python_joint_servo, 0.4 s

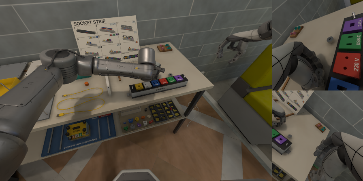R joints 57 97 -50 115 92 -53 17, 602 -449 1054, 0 0 -100, 94 35 0, 39, tips 14 23 134, 25 78 135, 6 79 135, -11 44 71. L joints 80 22 -86 90 47 -58 68, 676 -135 867, 0 0 -100, -86 51 0, 21, tips 15 -30 134, 26 -67 135, 6 -69 135, -11 -43 71. Torso joints 671. Base. Camera 134 -5 1367, 66 -2 -75, -3 -100 0
right.servo_j([0.992, 1.700, -0.877, 2.004, 1.614, -0.929, 0.290])
right.gripper.move(0.039)
right.move_thumb(0.014, 0.023, 0.134)
right.move_index(0.025, 0.078, 0.135)
right.move_middle(0.006, 0.079, 0.135)
right.move_ring(-0.011, 0.044, 0.071)
left.servo_j([1.403, 0.391, -1.493, 1.577, 0.821, -1.007, 1.181])
left.gripper.move(0.021)
left.move_thumb(0.015, -0.030, 0.134)
left.move_index(0.026, -0.067, 0.135)
left.move_middle(0.006, -0.069, 0.135)
left.move_ring(-0.011, -0.043, 0.071)
torso.move(0.671)
base.move(0.000, 0.000, 0.000)

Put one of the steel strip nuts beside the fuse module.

right.servo_j([0.995, 1.674, -0.877, 1.999, 1.609, -0.934, 0.277])
right.gripper.move(0.036)
right.move_thumb(0.014, 0.024, 0.134)
right.move_index(0.026, 0.078, 0.135)
right.move_middle(0.006, 0.077, 0.135)
left.servo_j([1.416, 0.397, -1.484, 1.586, 0.838, -1.017, 1.175])
left.gripper.move(0.004)
left.move_thumb(0.016, -0.038, 0.133)
left.move_index(0.026, -0.065, 0.135)
left.move_middle(0.006, -0.064, 0.134)
left.move_ring(-0.011, -0.043, 0.067)
